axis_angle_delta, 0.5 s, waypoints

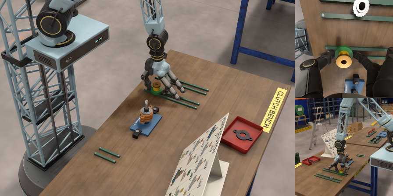R 476 207 29, 2 0 -100, 99 12 2, 53, tips 0 -39 176, 30 125 157, 0 37 178, -30 125 157. Base. Camera 1298 -1072 1256, -43 63 -65, 82 58 1

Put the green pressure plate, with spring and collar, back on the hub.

position: 0.0 0.0 1.2; gripper: 3.5; thumb: 0.0 1.7 -0.4; index: 0.0 -1.3 1.1; middle: 0.0 -2.4 -0.8; ring: 0.0 -1.3 1.0
base: 0.0 0.0 0.0
